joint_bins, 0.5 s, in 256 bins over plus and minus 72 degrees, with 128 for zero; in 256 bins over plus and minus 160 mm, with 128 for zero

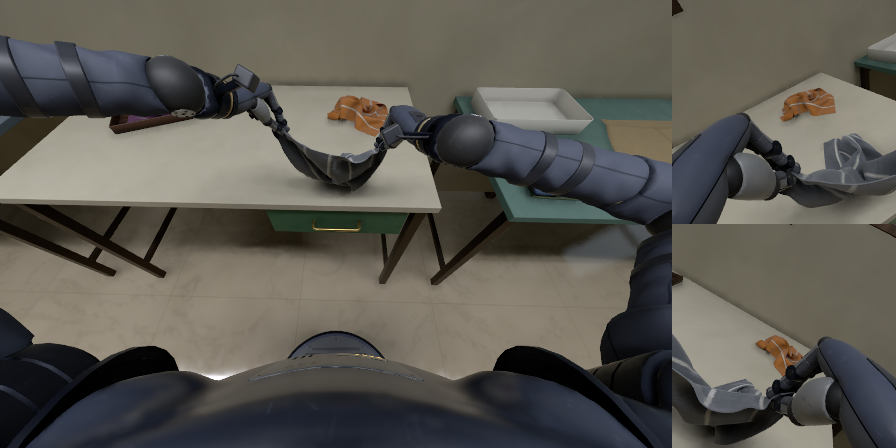R joints 79 52 -80 126 31 -62 81, 559 -108 1066, 36 28 -89, 91 9 40, 0, tips 15 40 125, 25 46 124, 6 51 127, -10 43 56, -22 42 51. L joints 127 47 -130 114 61 -29 83, 580 123 1092, 16 -36 -92, -96 17 -24, 0, tips 15 -41 125, 24 -47 125, 7 -49 126, -10 -43 56, -22 -42 51. Torso joints 706. Base. Head 0 57. Camera 120 0 1404, 54 0 -84, 0 -100 0

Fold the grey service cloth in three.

142 132 137 119 165 129 113 0 128 128 128 128 128 128 128 128 128 128 128 128 128 128 128 133 131 136 126 153 120 112 1 128 128 128 128 128 128 128 128 128 128 128 128 128 128 128 128 128 128 128 128 128
